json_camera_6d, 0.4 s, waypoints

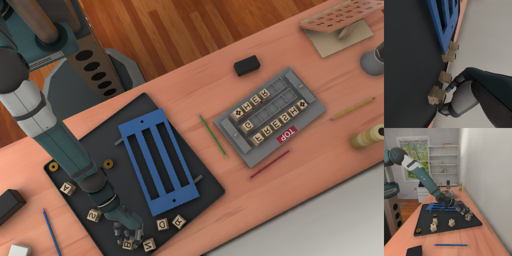R -193 344 1003, -15 91 39, 98 20 -9, 18, tips 15 24 125, 15 71 125, 7 43 74. Base. Camera 1849, 0 -24 -97
{"arm": {"position": [-0.193, 0.344, 1.003], "rotation": [0.164, -0.369, 0.915, 0.975, 0.199, -0.095], "gripper": 0.018, "thumb": [0.015, 0.024, 0.125], "index": [0.015, 0.071, 0.125], "middle": [0.007, 0.043, 0.074]}, "base": [0.000, 0.000, 0.000]}

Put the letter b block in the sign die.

{"arm": {"position": [-0.192, 0.345, 1.008], "rotation": [0.165, -0.366, 0.916, 0.975, 0.201, -0.096], "gripper": 0.008, "thumb": [0.015, 0.031, 0.125], "index": [0.015, 0.063, 0.126], "middle": [0.007, 0.043, 0.073]}, "base": [0.000, 0.000, 0.000]}
